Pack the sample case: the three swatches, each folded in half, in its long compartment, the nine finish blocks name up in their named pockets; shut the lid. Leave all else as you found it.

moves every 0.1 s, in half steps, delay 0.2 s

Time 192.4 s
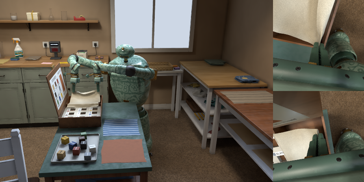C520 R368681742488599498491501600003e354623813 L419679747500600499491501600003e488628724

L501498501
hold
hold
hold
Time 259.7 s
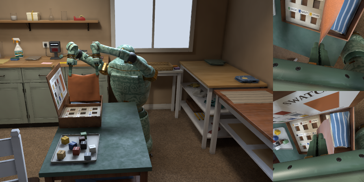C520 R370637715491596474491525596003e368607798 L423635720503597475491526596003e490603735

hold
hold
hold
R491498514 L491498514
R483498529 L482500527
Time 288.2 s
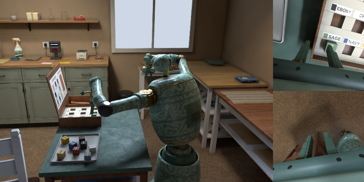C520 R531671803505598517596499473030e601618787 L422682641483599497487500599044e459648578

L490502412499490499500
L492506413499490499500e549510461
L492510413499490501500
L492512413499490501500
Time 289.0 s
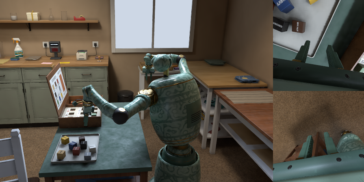C520 R531671803505598517596499473030e601618787 L418685605484599495473500596044e478650562

L495532437497494500500e527522489
L498534456
L498530474
L498518489
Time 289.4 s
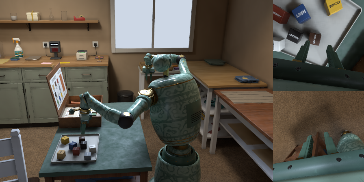C520 R531671803505598517596500473030e601618787 L416692590484599494469501595044e486655559

hold
hold
hold
hold
hold
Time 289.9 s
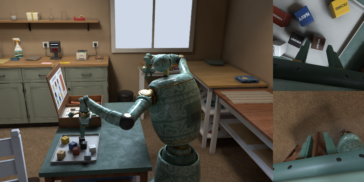C520 R531671803505598517596499473030e601618787 L416695588484599494469501595044e487657558

L501498499
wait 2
L501510499501500501500
L500522500504502502500
L500528500
L500530500
L501524499e501514501
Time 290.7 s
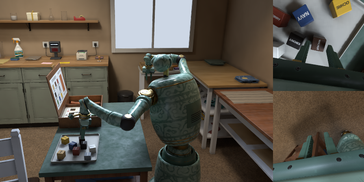C520 R531671803505598517596499473030e601618787 L416699588484599496469499595044e489658558

L501516499
hold
hold
hold
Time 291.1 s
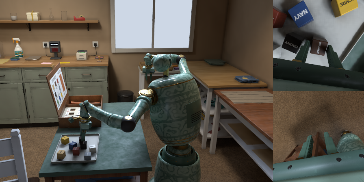C520 R531671803505598517596499473030e601618787 L416703587484599496469499595044e489660558

L500500500500500500482
hold
hold
hold
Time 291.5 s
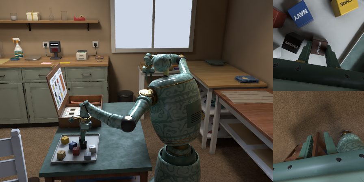C520 R531671803505598517596499473030e601618787 L416703588484599495469499595035e489660558

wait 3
L501480499499498501500
L500458500
L497438511500502500500e478474506
L489426524499504499500e467474511
L481434539499504499500
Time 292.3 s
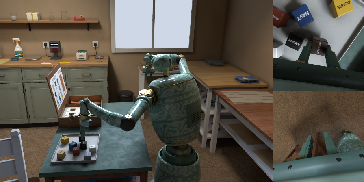C520 R531671803505598517596499473030e601618787 L415695588483598495469499595035e487657558

L478450553500506500500
L473462562500508500500
L470468571500508500500
L466474576500508500500
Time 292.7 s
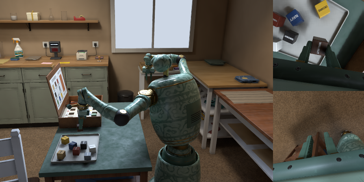C520 R531671803505598517596499473030e601618787 L411683599483599495474500596035e477651563

L466478579500508503500
L466484579500508503500
L466490579501508501500
L466496579500508500500
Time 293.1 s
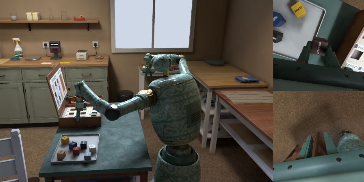C520 R531671803505598517596499473030e601618787 L403679616483598496479500598035e464648573

L466498576500508500500
L466498576501506501500
L466498576501506501500e456492559
L466498576500506503500e462488562
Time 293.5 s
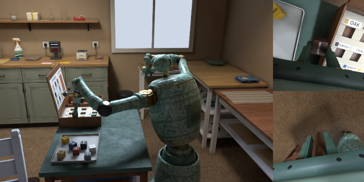C520 R531671803505598517596499473030e601618787 L396678634483599497485500599035e452648586

L468498578500506503500
L468502578501506501500
L466504576
L466510576
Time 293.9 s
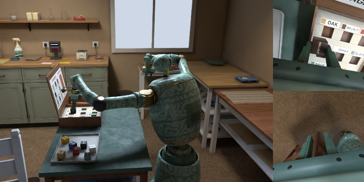C520 R531671803505598517596499473030e601618787 L388679651483599498489500599035e444646600

L467518573500500503500
L473526560
L481532544
L486534529
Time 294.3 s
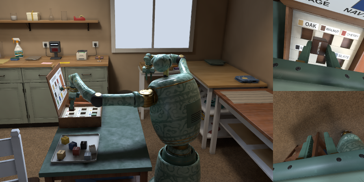C520 R531671803505598517596499473030e601618787 L382683667483599498489501599035e439647616

L491532517
L497518506
hold
hold
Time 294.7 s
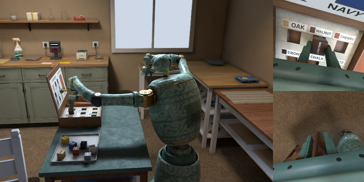C520 R531671803505598517596499473030e601618787 L379689671483598498490500599035e438649621

hold
hold
L499502499
L499504499
L500506500
